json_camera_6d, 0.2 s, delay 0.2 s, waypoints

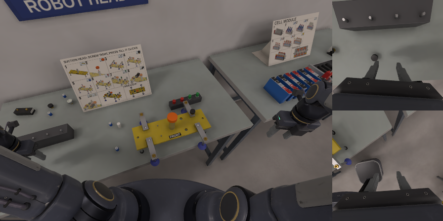R 429 93 583, 0 59 81, 99 10 -7, 50. L -554 204 643, 1 59 81, 98 -16 11, 50. Base. Head 1 54. Camera 1593, 0 -59 -81
{"right": {"position": [0.429, 0.093, 0.583], "rotation": [0.125, -0.799, 0.588, 0.992, 0.100, -0.075], "gripper": 0.050}, "left": {"position": [-0.554, 0.204, 0.643], "rotation": [-0.197, -0.792, 0.579, 0.980, -0.162, 0.111], "gripper": 0.050}, "base": [0.000, 0.000, 0.000], "head": [0.026, 0.938]}

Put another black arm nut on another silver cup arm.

{"right": {"position": [0.429, 0.093, 0.583], "rotation": [0.119, -0.800, 0.588, 0.993, 0.096, -0.069], "gripper": 0.050}, "left": {"position": [-0.602, 0.234, 0.656], "rotation": [-0.342, -0.757, 0.556, 0.940, -0.280, 0.197], "gripper": 0.050}, "base": [0.000, 0.000, 0.000], "head": [0.026, 0.938]}
